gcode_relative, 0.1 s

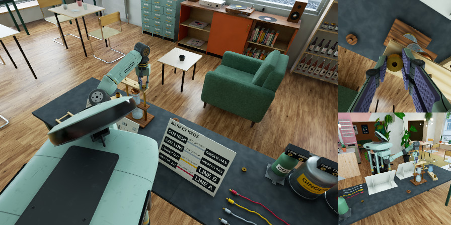R 774 47 348, 0 0 -100, -13 99 0, 25. Base. Camera -182 -269 1073, 71 10 -69, 19 -98 5

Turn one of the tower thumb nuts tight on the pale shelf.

G91 G1 X-0.2 Y0.5 Z-0.1 A0.0 B0.1 C-1.8 S36.2
